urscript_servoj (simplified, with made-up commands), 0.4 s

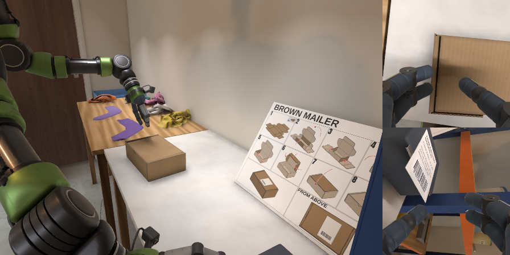R joints 71 -6 70 40 -37 -64, 351 -608 902, 82 -55 -17, 14 -9 99, 44, tips 0 -31 146, 12 30 147, -12 30 147. L joints -6 1 87 40 -73 85, 517 108 930, 24 0 -97, 2 -100 0, 30, tips 0 24 145, 12 -23 147, -12 -23 147. Torso joints 830. Base. Camera 195 -787 1222, 49 81 -32, 85 -52 -1
right: servoj([1.2308, -0.1065, 1.2211, 0.7048, -0.6431, -1.1174])
right: rq_move(166)
right: set_thumb([0.000, -0.031, 0.146])
right: set_index([0.012, 0.030, 0.147])
right: set_middle([-0.012, 0.030, 0.147])
left: servoj([-0.1114, 0.0107, 1.5234, 0.6974, -1.2725, 1.4874])
left: rq_move(195)
left: set_thumb([0.000, 0.024, 0.145])
left: set_index([0.012, -0.023, 0.147])
left: set_middle([-0.012, -0.023, 0.147])
set_torso([0.830])
set_base([0.000, 0.000, 0.0000])

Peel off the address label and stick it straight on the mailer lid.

right: servoj([1.2006, -0.0132, 0.9545, 1.0942, -0.4863, -1.4967])
right: rq_move(189)
right: set_thumb([0.000, -0.025, 0.146])
right: set_index([0.012, 0.025, 0.147])
right: set_middle([-0.012, 0.024, 0.147])
left: servoj([-0.1127, 0.0109, 1.5234, 0.6963, -1.2721, 1.4876])
left: rq_move(194)
set_base([0.000, 0.000, 0.0001])
